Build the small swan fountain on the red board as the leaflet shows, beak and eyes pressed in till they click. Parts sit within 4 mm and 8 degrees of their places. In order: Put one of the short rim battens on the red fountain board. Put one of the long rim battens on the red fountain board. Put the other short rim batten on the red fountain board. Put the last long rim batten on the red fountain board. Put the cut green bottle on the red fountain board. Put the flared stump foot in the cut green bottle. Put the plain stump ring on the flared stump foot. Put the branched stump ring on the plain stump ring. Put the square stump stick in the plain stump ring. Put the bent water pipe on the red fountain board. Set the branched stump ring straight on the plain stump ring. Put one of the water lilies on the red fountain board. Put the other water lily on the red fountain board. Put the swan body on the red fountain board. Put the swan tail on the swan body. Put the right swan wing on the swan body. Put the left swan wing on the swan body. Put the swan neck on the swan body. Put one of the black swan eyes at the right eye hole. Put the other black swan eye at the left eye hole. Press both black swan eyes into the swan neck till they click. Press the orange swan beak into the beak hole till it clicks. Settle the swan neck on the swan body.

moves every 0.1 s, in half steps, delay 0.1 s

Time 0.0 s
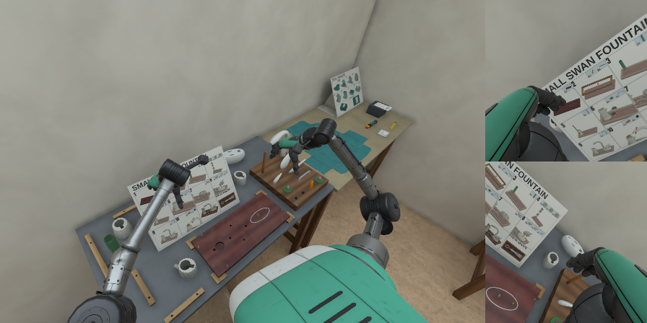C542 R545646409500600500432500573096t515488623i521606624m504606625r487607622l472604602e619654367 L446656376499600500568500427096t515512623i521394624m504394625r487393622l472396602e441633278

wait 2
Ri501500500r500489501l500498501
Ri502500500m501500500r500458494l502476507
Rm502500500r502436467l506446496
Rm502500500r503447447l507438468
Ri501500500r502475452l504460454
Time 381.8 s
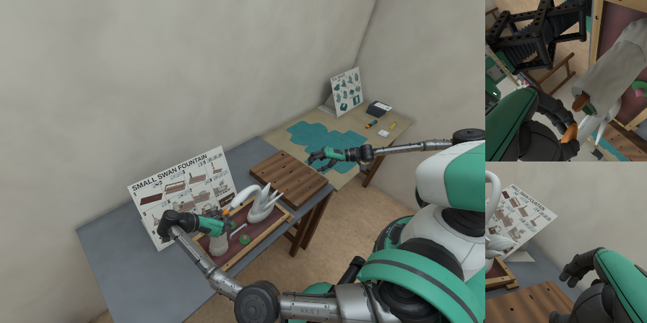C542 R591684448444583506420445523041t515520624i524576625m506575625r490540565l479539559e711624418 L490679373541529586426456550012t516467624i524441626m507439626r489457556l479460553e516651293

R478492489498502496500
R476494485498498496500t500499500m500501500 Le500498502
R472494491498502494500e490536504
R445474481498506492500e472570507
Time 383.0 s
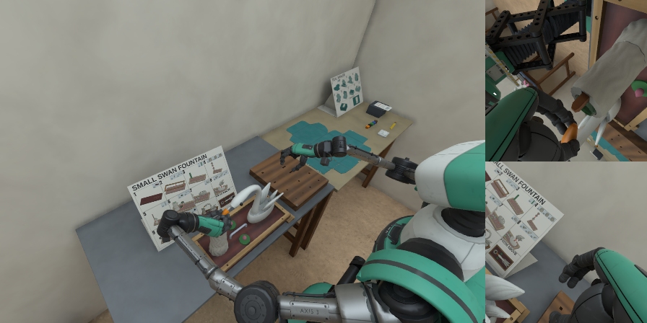C542 R554669431469595507419470550040t515519624i524574625m506575625r490540566l479539560e667664424 L490679373541529586426456550012t516467624i524441626m507439626r489457556l479460553e516651293

R422462436494518482500
R426464432494518484500e371454481
R426464432494518484500e379444473
R426462432494518482500e383434465
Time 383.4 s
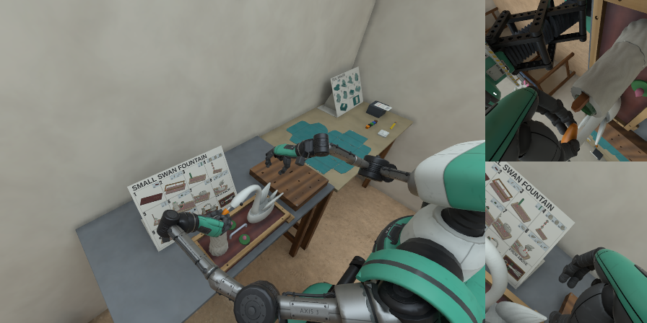C542 R537661417483598505423483562040t515519624i524574625m506575625r490540566l479539560e636658421 L489679374541529586426456550012t516467624i524441626m507439626r489457556l479460553e516650293

R426464430494516482500e395414463
R426466434496516484500e407398458
R430470438496516486500e421398450
R453500455496512490500e451434461
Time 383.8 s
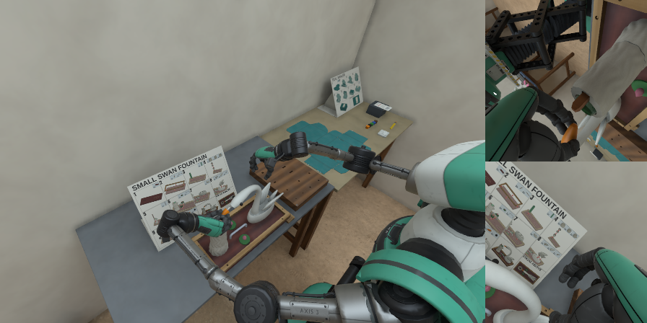C542 R521653402497600502430496572040t515519624i524574625m506575625r490540566l479539560e613640413 L489679374541529586426456550012t516467624i524441626m507439626r489457556l479460553e516650293

R475530479496506496500e484476484
R492532496498502500500e500498500
hold
R502500500
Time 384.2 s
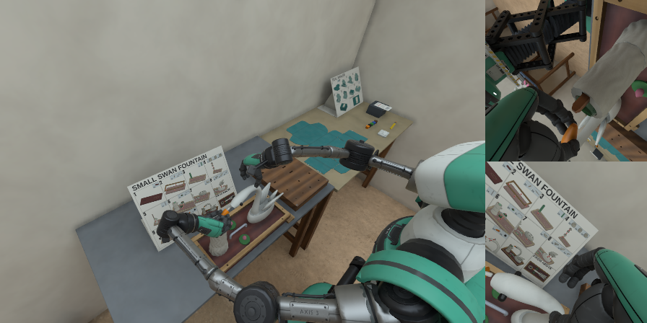C542 R514657396503600500435502576040t515519624i524574625m506575625r490540566l479539560e606631407 L489679373541529586426456550012t516467624i524441626m507439626r489457556l479460553e516651293

hold
hold
hold
R500520500
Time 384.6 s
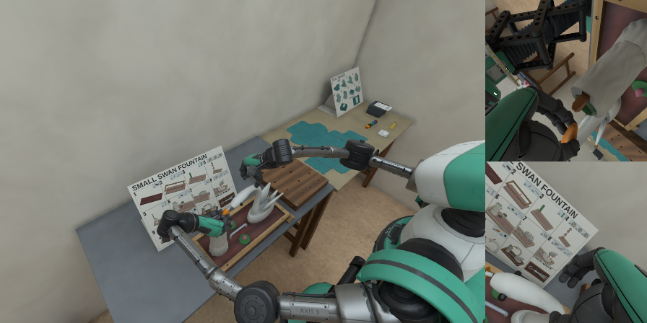C542 R514657396502600500435501576040t515519624i524574625m506575625r490540566l479539560e606631407 L490679373541529586426456550012t516467624i524441626m507439626r489457556l479460553e516651293

R500540500498498500500
R500546500
R502542500
R502526498
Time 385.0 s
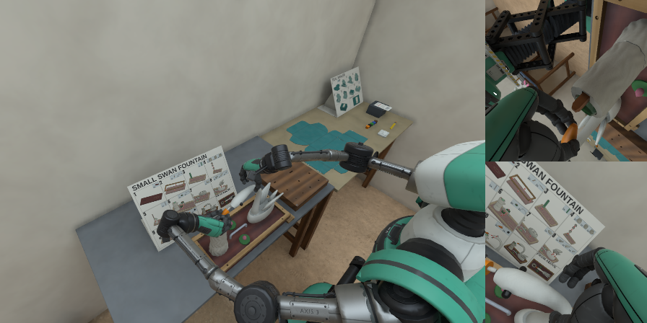C542 R514663396502600499434502575040t515519624i524574625m506575625r490540566l479539560e607635408 L490679373541529586426456550012t516467624i524441626m507439626r489457556l479460553e516651293

hold
hold
hold
Rt500505500i500495500m500495500
hold
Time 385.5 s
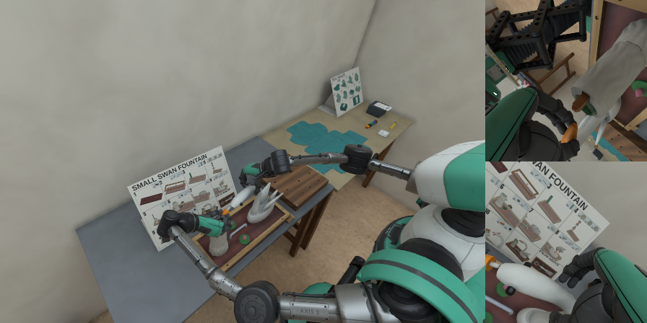C542 R514667395502600499434502575040t515519624i524574625m506575625r490540566l479539560e608637408 L490679373541529586426456550012t516467624i524441626m507439626r489457556l479460553e516651293

Rt500505500i500495500m500495500
Rt500504500i500495500m500495500
Rt500504500i500495500m500495500
Rt500504500i500495500m500495500
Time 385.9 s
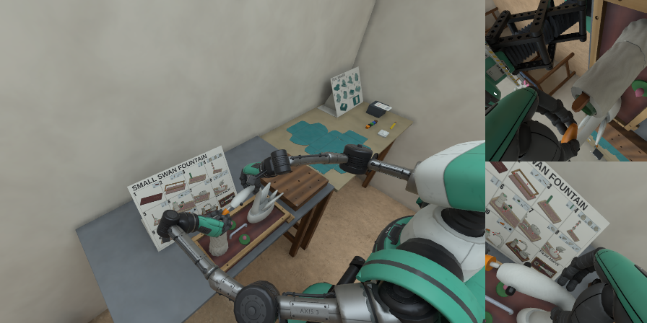C542 R514667395502600499434502575027t515525624i524567626m506568625r490540566l479539560e608637408 L490679373541529586426456550012t516467624i524441626m507439626r489457556l479460553e516651293

Rt500504500i500494500m500495500
Rt499500500i500499500m500495500
Rm500495500
Rt500503499i500497499m500500499
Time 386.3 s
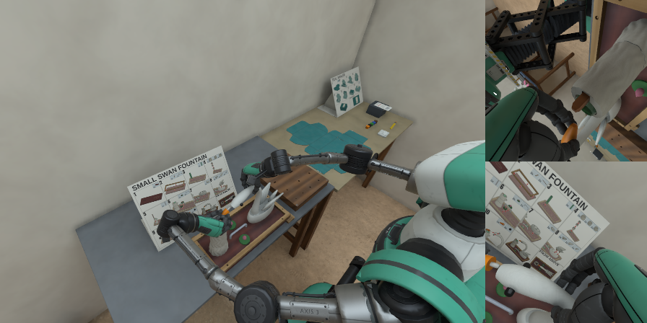C542 R514667395502600499434502575022t515526625i524564626m506562626r490540566l479539560e608637408 L490679373541529586426456550012t516467624i524441626m507439626r489457556l479460553e516651293

Rt502521494i499489497m500494497r500500498l500500499
Rt504536486i497482494m499486493r500500497l501500497
Rt506544478i496477490m499480490
Ri496476490r500500497
Rr500500497l501500497
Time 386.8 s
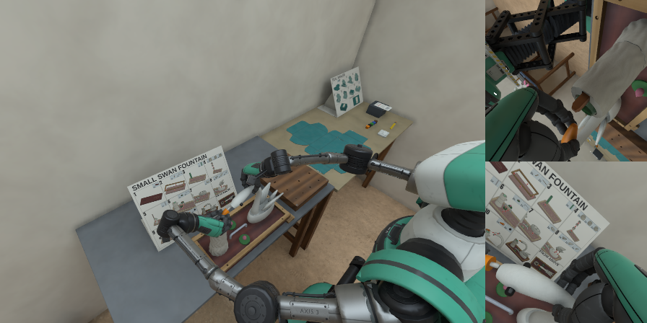C542 R514667395502600499434502575018t515529624i523563626m506561625r490540564l479539557e608637408 L490679373541529586426456550012t516467624i524441626m507439626r489457556l479460553e516651293

Rt505541479m497480490
Rr500500497
Rr500500497l500500498
hold
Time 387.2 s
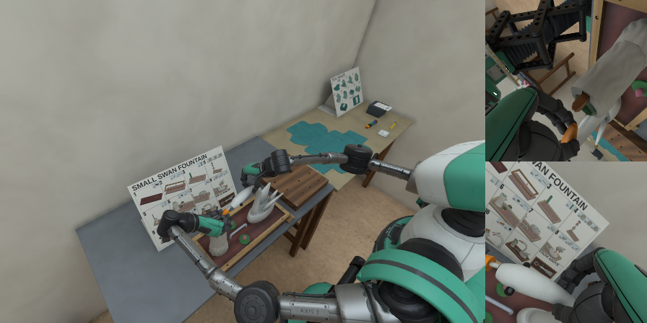C542 R514667396502600499434502575017t515530624i523563626m508561625r490540560l479539554e608637408 L490679373541529586426456550012t516467624i524441626m507439626r489457556l479460553e516651293

L500500498500502500500
R500500500r500501498l500501498 L502500498504504498500
L504500498506504498500
L504498500506504498500
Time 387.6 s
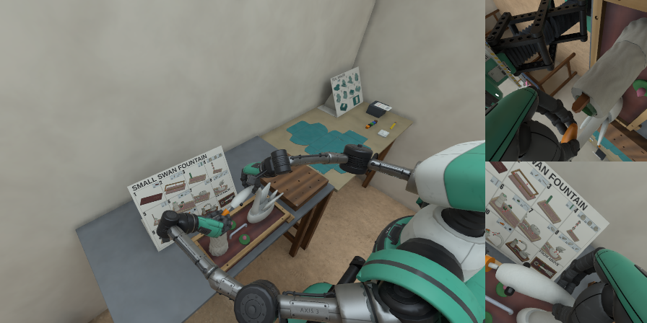C542 R514667396502600499434502575017t515530624i523563626m508561625r490540558l479540552e608637408 L490679373543527586426455551012t516467624i524441626m507439626r489457556l479460553e516651293

Rr499501499l500501499 L504498502
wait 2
Rr500502499l500501500
hold
L502498500500502500500
L502496502
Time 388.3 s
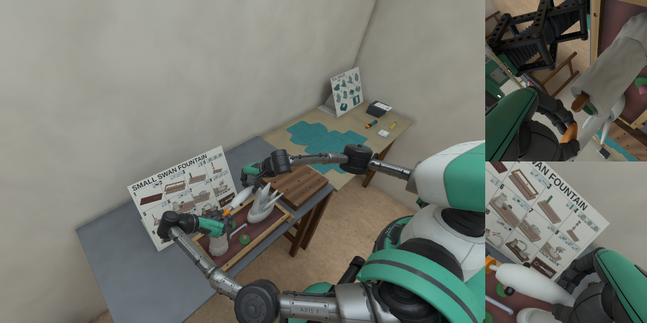C542 R514667396502600499434502575017t515530624i523563626m508561625r490543556l478542551e608637408 L491679373545525586427455551012t516467624i524441626m507439626r489457556l479460553e516651294

L504496504e496492496
L504496502e496490494
L504496502e498494496
L504496504e500498498
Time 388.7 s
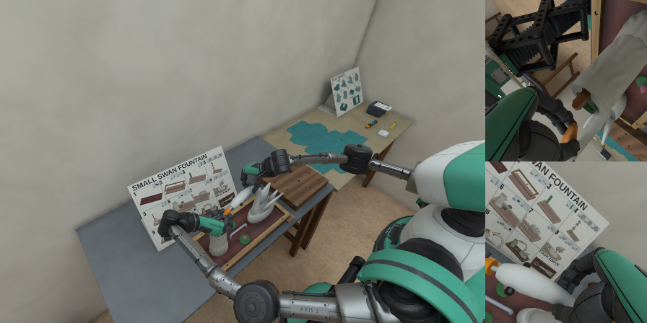C542 R514667396502600499434502575017t515530624i523563626m508561625r490543556l478542551e608637408 L491679374545525586427455552012t516467624i524441626m507439626r489457556l479460553e516650293

L504496504
L506496504
L506496506
L506494506
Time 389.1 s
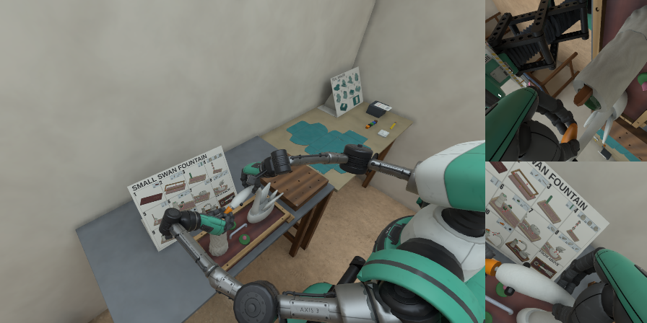C542 R514667396502600499434502575017t515530624i523563626m508561625r490543556l478542551e608637408 L492678375545525585427455552012t516467624i524441626m507439626r489457556l479460553e516650293

L506494504
hold
hold
hold
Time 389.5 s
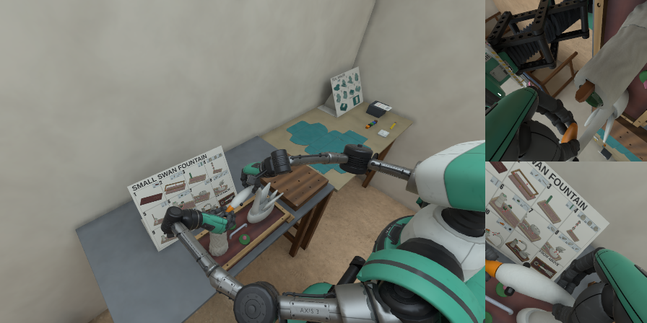C542 R514667396502600499434502575017t515530624i523563626m508561625r490543556l478542551e608637408 L493677376545525586427455552012t516467624i524441626m507439626r489457556l479460553e516650292

Lt500485495i498508497m499508496r501503509l500501506
Lt503470487i497516494m499515493r501502506l500500504
L502498502t505458477i495522490m498521488r500501503l500499501
R498500498 L502496502r500500497l501499498
R496502496 L504494504r500500497l501499498
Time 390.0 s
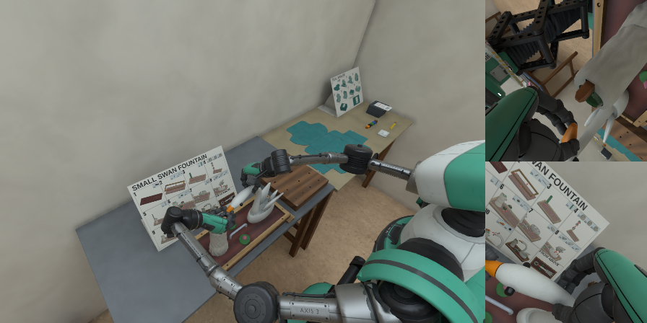C542 R514667396502600499434502575017t515530624i523563626m508561625r490543556l478542551e608637408 L493677376545525586427455552009t516466624i526443625m507440625r490459562l478460556e516650292

R494502494t506541479m497479489 L508492504i490517492m495522489r500499497l501499498
R492504490e494492494 L510490506r500499497l500499498
R490504488500498500500e494486496 L510488508
R492506488t509541479m500480490e494488496 L512488510t504460478i489519491m495523488r499499498l500500498
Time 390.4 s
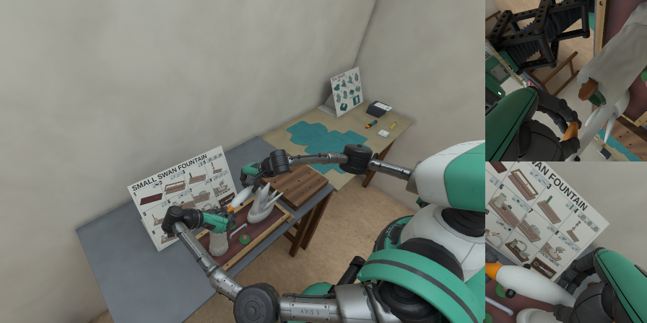C542 R513667395502600500435502576017t513530624i522562625m505562625r490543556l478542551e607636407 L494676376545526586427455552008t518465624i531444625m509439625r490458558l479459553e516650291

R492506486e496492496 L512488512
Rt509542479e496494496 Lt504461478i490521489m496523487l500499498
Lt503461478i495523489m496522488l500499499
hold
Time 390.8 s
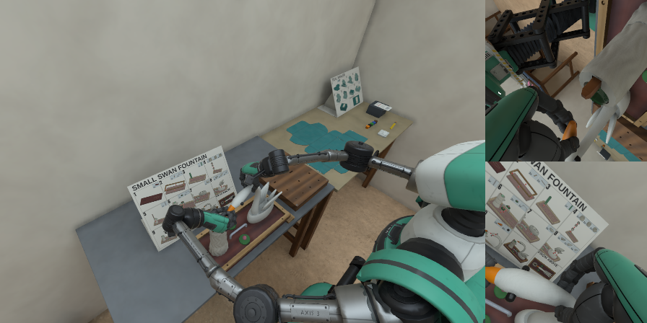C542 R513666396503600500435501576017t511529624i523561625m511561624r490543556l478542551e607633408 L494676376545526586427455552009t517464623i523440626m508439626r490457556l478459551e516650291

hold
R496506486 L508490508
R498504492 L506492506504502498500
R498502496 L502496504
R500500500 L500498500
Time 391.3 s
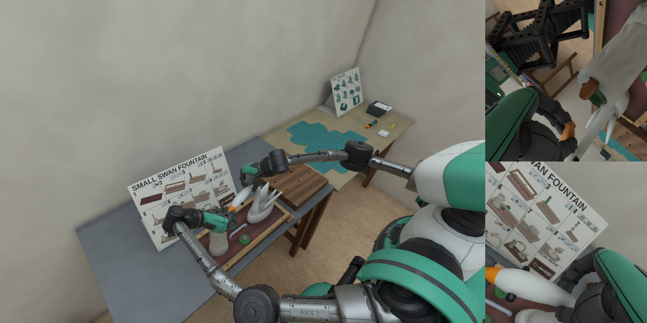C542 R513666396503600500435502576017t511529624i522561625m510561625r490543556l478542551e607633408 L494676376545526586428454552009t515464623i521440626m504438626r490457556l478458551e516650291

R500498502 L500500498
R502498504 L500500498
hold
R500498502
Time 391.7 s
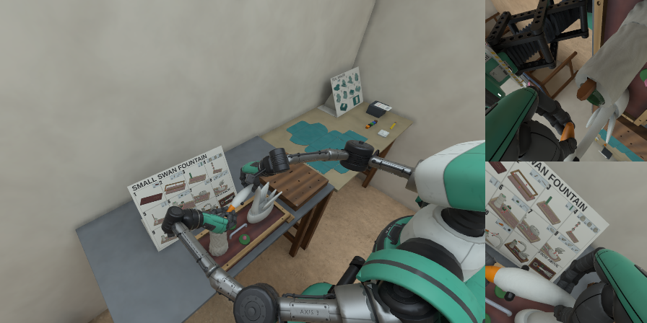C542 R513666396503600500434502575017t513529624i523561625m510561625r490543556l478542551e608633409 L494677376545524586428454552009t514464623i520440626m504439626r490457556l478458551e516650292

Rt507542478m495481490
hold
Rt504533487i498483494m495485493 Lt506470486i500520492m501518492
Rt501512497i499494498m498495498 Lt502489497i501506498m501506498
Rt500499500i500501500m500501500 L498500496t500501500i499499500m500499500
Rt500499500m501501500 Lt499501500i498498500
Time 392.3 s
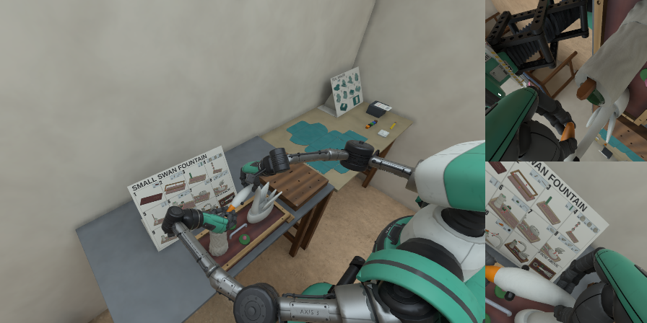C542 R513666397502600500434502575018t512529624i523562626m509561625r490543556l478542551e608633409 L494676376546524586428454551010t514464623i522440626m505439626r490457556l478458551e516650292

Rt500499500i500502500m501502500 Lt499501500i498498500m499498500
Rt500499500i499503500m501502500 Lt500501499i499499499m499498499
Rt501497499i500506500m501506500r500499501l500499501 Lt500505500i500495500m500494500r500501501l500501501
Rt502495499i500508500m499508500r500499502l500500503 Lt501510500i502492499m501492500r500502504
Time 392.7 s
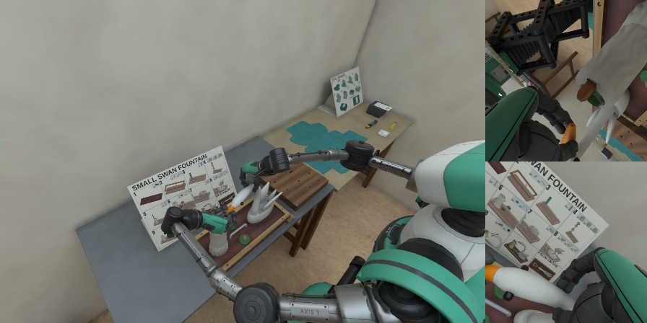C542 R513666397502600500434502575024t513525625i523564626m510563625r490543556l478542551e608633409 L494677375546524586427454552015t514467624i520437626m504436626r490457556l478458551e516650292

Rr500498506l500499504 Lt501510501i503493500m502495500r500501504l501502505
Rt502498500m497504500r500499504l501498506 Lt501506501r500501507l501501503
Rt501501501i500501500r500498504 Lt501501501i502499500l501501506
Rm498500501r500498503l500500503 Lm501500500r500501505
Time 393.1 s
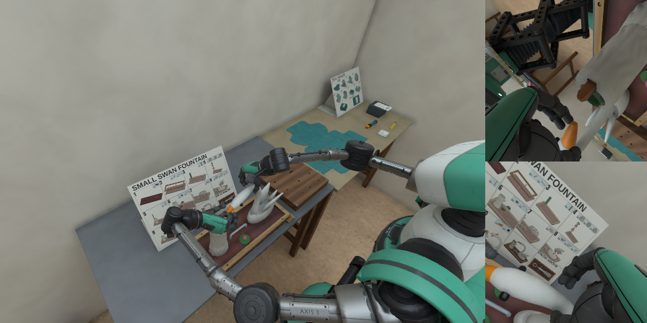C542 R513666397502600500434502575036t514520624i523571626m509571625r490541561l478540555e608633409 L494677375546525586427455552032t514477624i522430626m505430625r490459561l478460555e516650292

Rr500499503l500500502 L502498498r500500502l500501504
Rm499500500 Lr500500502l500500502
Rt500501500r500500502 L498498496
Rr500500502 L489494480
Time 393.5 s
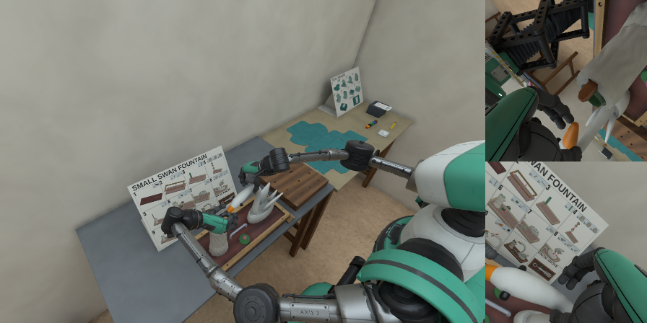C542 R513666397502600500434502575035t515521625i523571626m507571626r490539564l478540559e608633409 L494676375546525586427455552031t515476625i523430626m506430625r490460565l478461559e516650291

Rl501500501 L481488462e491482474
Rr500501501 L477484449e491478466
L478482439e493480458
L496478428e496480432
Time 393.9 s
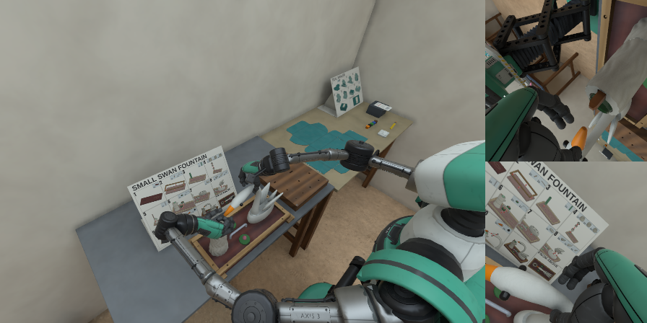C542 R513666397502600500434502575035t515521625i523571626m506572625r490540566l479539560e608633409 L490674368545525586427454552031t515476625i523430626m506430625r490459566l478461560e514647287

L512474420
L524474413
L528472413
L524476425
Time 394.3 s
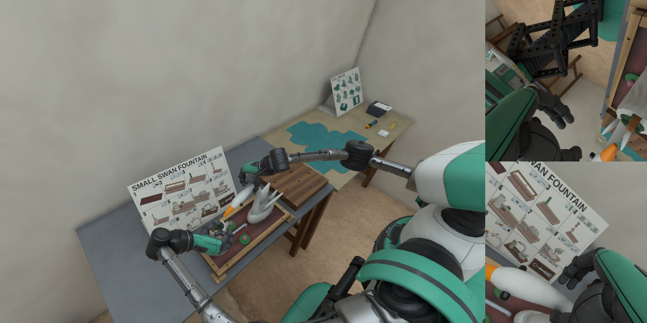C542 R513666397502600500434502575035t515522625i523571626m506572625r490540566l479539560e608633409 L491670351545525586427454551031t515476625i523430626m506430625r490459566l478461560e515644269

L520482441
L511490468
L504496490
hold
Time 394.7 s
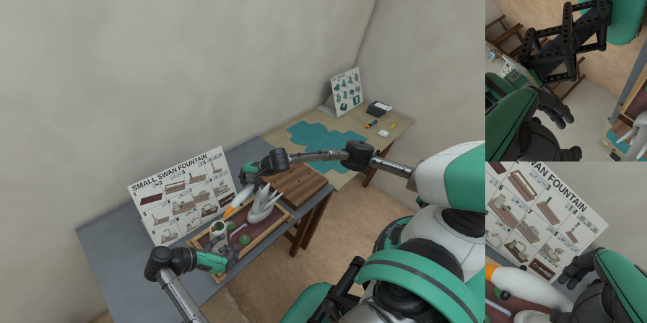C542 R513666397502600500434502575035t515522625i523571626m506572625r490540566l479539560e608633409 L496666338545525586427454551031t515476625i523430626m506430625r490459566l478461560e519639255

hold
R502502496500498500500t500501500i500497500m500498500
R504504492500496498500i500494500m500495500
R504504494
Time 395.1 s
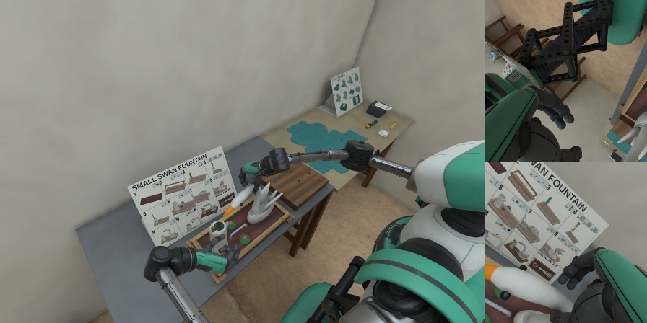C542 R513666396502600500433502575034t515522625i523571626m506571625r490540566l479539560e608634409 L496666338546525586427455552031t515476625i523430626m506430625r490459566l478461560e518639256

Ri500494500m500495500
Ri500494500m500495500
Ri500494500m500495500
Ri500494500m500495500
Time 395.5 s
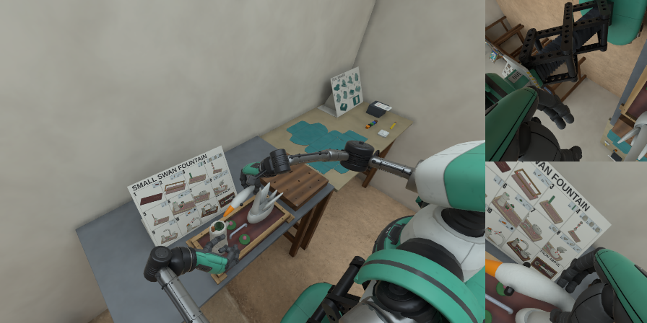C542 R514667396503600500433502574027t515523625i523563626m506565625r490540566l479539560e608634409 L496666338546525586427455552031t515476625i523430626m506430625r490459566l478461560e518639256

Ri500494500m500495500
Ri500499499m500495500
R504498504i500500499m500495500
R508498508500502500500m500495500
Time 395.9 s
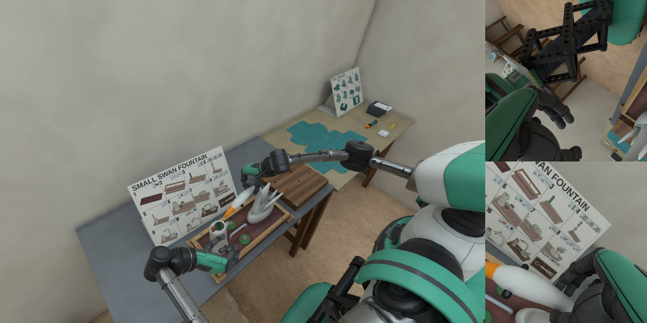C542 R514667396503600500433502574023t515521625i524559626m506559625r490540566l479539560e608634409 L496666338546525586427455552031t515476625i523430626m506430625r490459566l478461560e518639256

R510498508t500506499i500497499m500499499
R510498508t501512498i499494499m500497498r500500498l500500498
R508498508t501518496i499492498m499495497r500500497
Rt501518496m499493497l500500497
